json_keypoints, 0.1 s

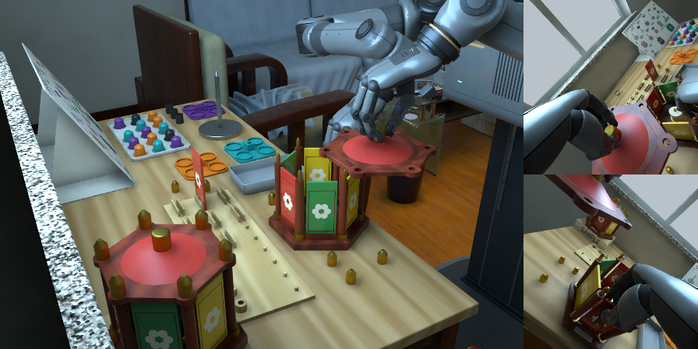R 507 9 129, 7 0 -100, 100 1 7, 7, tips 17 34 124, 25 60 125, 6 55 125, -14 58 121. L 578 158 277, 7 -2 -100, -89 45 -7, 13, tips 16 -32 123, 25 -62 125, 6 -63 125, -13 -56 121. Base. Camera 1121 754 627, -42 -77 -48, -87 50 -3
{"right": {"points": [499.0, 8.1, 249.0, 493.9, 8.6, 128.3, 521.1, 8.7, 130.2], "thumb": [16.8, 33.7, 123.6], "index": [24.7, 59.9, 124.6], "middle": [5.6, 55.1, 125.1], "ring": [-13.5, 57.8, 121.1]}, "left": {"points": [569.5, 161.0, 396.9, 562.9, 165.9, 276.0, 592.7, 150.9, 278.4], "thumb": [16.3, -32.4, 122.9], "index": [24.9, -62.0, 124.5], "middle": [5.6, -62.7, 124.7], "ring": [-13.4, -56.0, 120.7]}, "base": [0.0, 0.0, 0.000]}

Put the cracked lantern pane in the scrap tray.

{"right": {"points": [498.8, 8.0, 249.6, 497.3, 8.5, 129.2, 517.3, 8.7, 130.6], "thumb": [16.8, 38.6, 123.6], "index": [24.7, 54.9, 124.6], "middle": [5.6, 51.4, 124.6], "ring": [-13.5, 52.8, 121.1]}, "left": {"points": [569.2, 161.3, 397.1, 568.6, 163.2, 276.7, 586.6, 154.2, 278.2], "thumb": [22.1, -66.4, 107.2], "index": [22.8, -40.8, 115.5], "middle": [5.6, -48.8, 118.7], "ring": [-13.1, -56.7, 120.7]}}
